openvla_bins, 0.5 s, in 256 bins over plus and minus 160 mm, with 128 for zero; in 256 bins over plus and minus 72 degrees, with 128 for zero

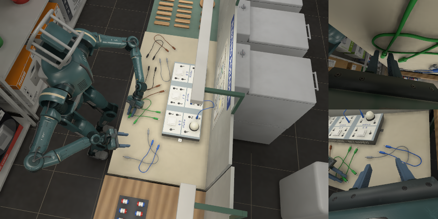R -219 180 1488, 76 14 64, 22 87 -45, 60. L -231 32 1737, -38 86 33, 85 47 -24, 22. Base. Camera 1572, 3 -47 -88

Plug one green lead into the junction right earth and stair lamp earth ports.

128 128 128 128 128 128 139 128 126 125 128 128 128 0 128 128 128
